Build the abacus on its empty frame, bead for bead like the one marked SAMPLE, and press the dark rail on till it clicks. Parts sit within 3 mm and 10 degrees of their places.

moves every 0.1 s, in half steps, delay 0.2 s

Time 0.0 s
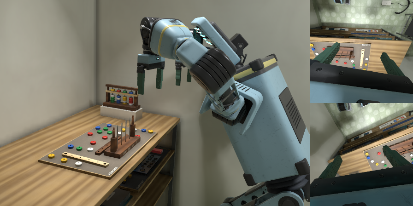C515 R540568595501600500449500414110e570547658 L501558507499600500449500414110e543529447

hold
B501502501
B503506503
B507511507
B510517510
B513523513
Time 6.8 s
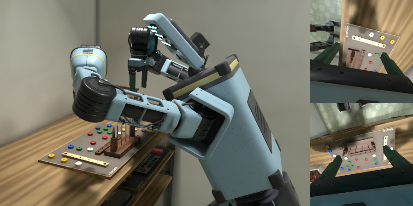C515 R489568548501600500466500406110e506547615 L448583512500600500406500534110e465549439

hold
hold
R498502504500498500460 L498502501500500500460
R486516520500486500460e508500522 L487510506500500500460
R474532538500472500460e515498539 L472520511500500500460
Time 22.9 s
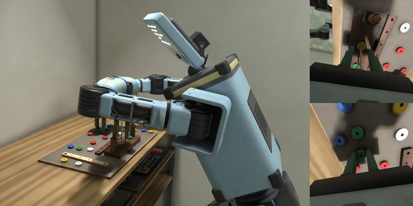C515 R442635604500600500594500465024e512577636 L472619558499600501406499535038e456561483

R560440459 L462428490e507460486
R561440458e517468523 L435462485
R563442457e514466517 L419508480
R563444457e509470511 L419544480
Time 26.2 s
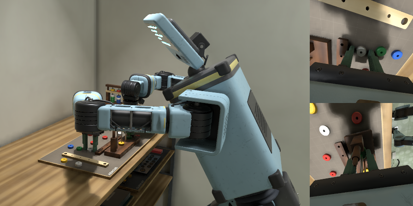C515 R480629577501600499594499465037e518575644 L438638550499600500406499535025e455573475

R500494500 L500496500
R501466502500496500500 L500478500e500482500
R504434505500490500500 L503458500
R512412514500480500500 L514442504
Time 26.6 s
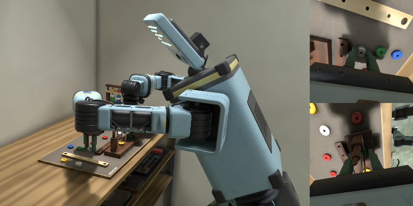C515 R480624578501600499594499467037e518574645 L438634550499600500406499535025e455572475

R519410526500470500500 L526440506
R531422545500466500500 L533438508
R541440560500466500500e550472546 L540442510
R550468573500466500500e564486556 L544446512e505468506
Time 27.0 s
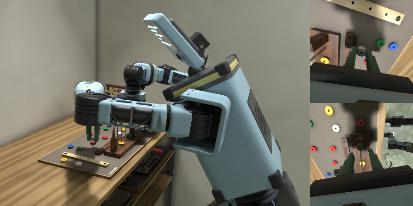C515 R484608583501600499599499485037e523566649 L443623551499600501406499535025e455566475

R553498581502466499500e575504560 L549448511e502464509
R552526579502468499500 L552450511
R547546573500468500500 L553452513
R542566564499466498500 L554456514
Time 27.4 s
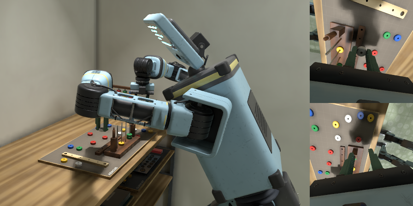C515 R495606599500600500600500510037e538566661 L454612554499600501406499535025e456559476

R535576557502466499500 L556460513
R529584546502466499500 L553466513
R521586534500468500500 L550474512
R514576520500476500500 L540488510
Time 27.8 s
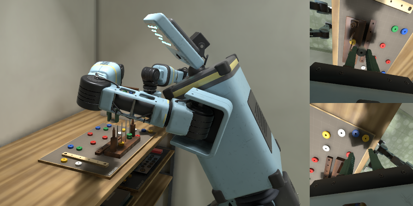C515 R503621611501600500594499535037e553575669 L465603556499600501406499535025e457554480

R506560510501484502500e517518504 L529502507e503492510
R503534503 L515506503
R500510500500498500500
hold
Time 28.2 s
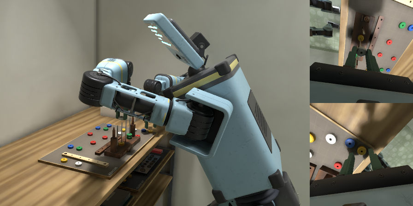C515 R505634614501600500588500547037e558580670 L472602558499600500406499535025e458552482

hold
R500510500 L498508501
R502520499 L498516501
R503524497 L498522501
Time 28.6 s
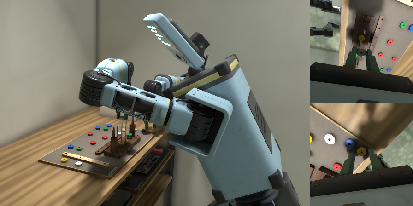C515 R505636614501600499588500547037e558580670 L472603558499600501406499535025e458552482

R502520499 L498530501
R500512500 L500550500
L498572501
L498584501502500499500e493542498
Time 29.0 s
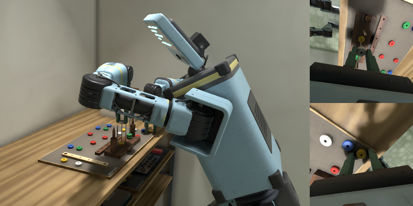C515 R506639614501600499588500547037e558582670 L472612558499600500406499535025e457556482

L498580501e495536497
L498554501
L498528501
L497510500
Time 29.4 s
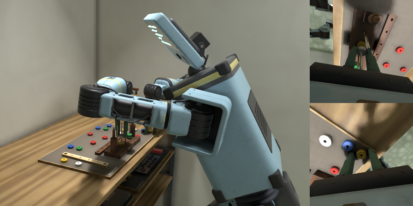C515 R505639614501600499588500547037e558582670 L472625558500600501406499535025e456564483

hold
hold
R500500500500500500462 L498500501501500502514
L498500501501500502513
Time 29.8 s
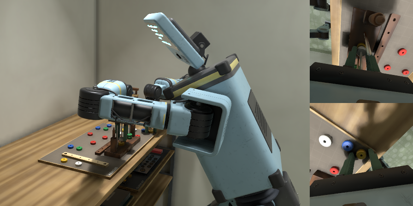C515 R506639614501600499588500547037e558582670 L472627558500600501406499535025e456565483

hold
hold
hold
hold
hold
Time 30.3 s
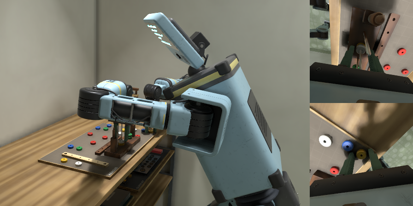C515 R506639614501600499588500547037e558582670 L471627559499600502406499535038e456565482

hold
R500494500 L500494500
R497464497500506500500 L500458500
R495430491500512500500 L500420500
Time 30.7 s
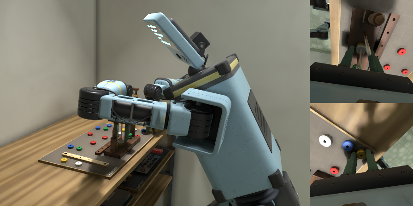C515 R506639614501600499588499547024e558581670 L471626559499600502406499535038e456565482

R488410476500520500500 L500396500
R480408462500528500500 L493400498497502500500e510446499
R470414447499532498500e428458472 L459438498497512500500e506468495
R463424435499532498500 L425482498500526500500e499500493
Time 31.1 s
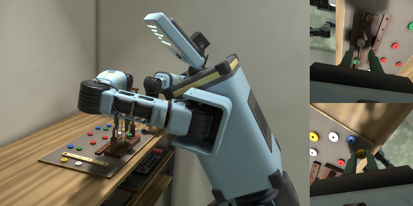C515 R503621609500600499594500534024e552575668 L471607558499600501406499535038e457555482

R456436424500532500500 L404520495500534500500e494522487
R453448417500532500500 L400540494500536500500e493530492
R451460413500534500500 L400552494500536500500
R450468411500534500500 L401556495501536502500
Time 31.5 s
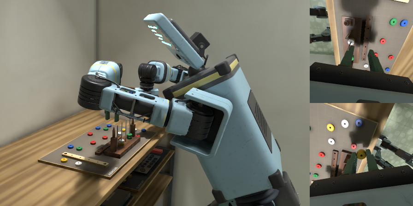C515 R495609596501600499599499513024e534566658 L456607558500600501415499552038e457558480

R449476409500532500500 L402558497500536503500
R448484408500532500500 L404560495500536503500
R448494408498532501500 L407562496500536503500
R447502411498530501500e448486418 L411560497500534503500e503530534
